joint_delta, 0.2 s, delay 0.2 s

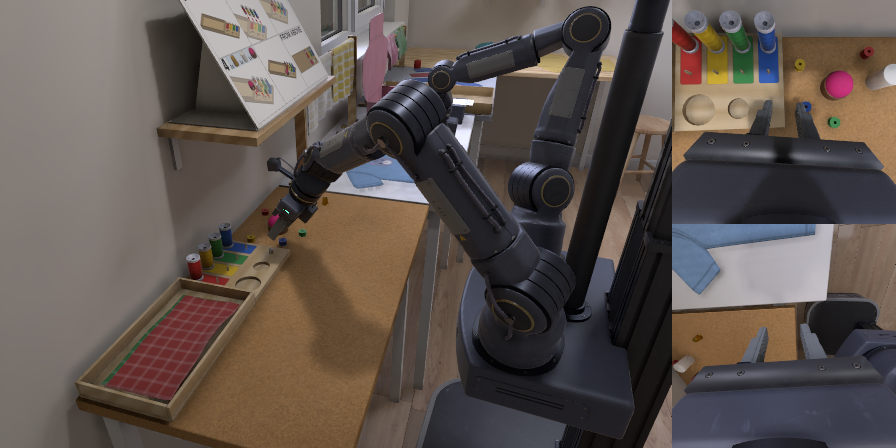R joints -31 -6 -38 115 -25 64 87, 344 -324 892, 9 0 -100, -99 -9 -9, 46. L joints -19 42 6 91 -61 37 -118, 604 47 828, 55 -1 -83, -2 -100 0, 32. Torso joints 363. Base. Camera 104 907 1405, 33 -80 -50, -93 -37 -1

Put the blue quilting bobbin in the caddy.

L477541522463527539492500 B500500500
